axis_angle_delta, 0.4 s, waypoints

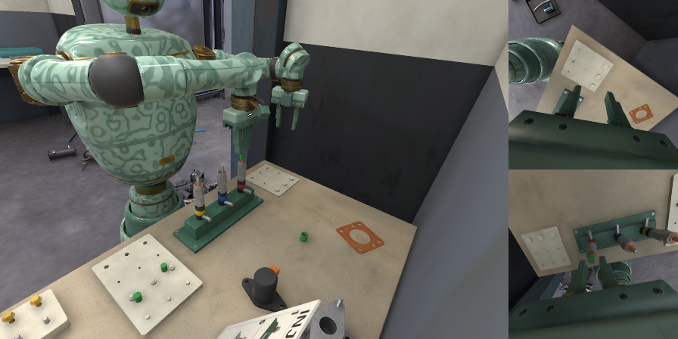R 420 87 217, 0 0 -100, 1 -100 0, 23. L 428 307 232, 0 0 -100, 95 31 0, 45. Base. Camera 843 -406 543, -52 68 -52, 77 63 6

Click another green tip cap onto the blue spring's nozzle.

right position: 1.7 -15.3 1.4; rotation: -0.01 -0.02 1.00 12.4
left position: 0.0 0.0 0.0
base: 0.0 0.0 0.0
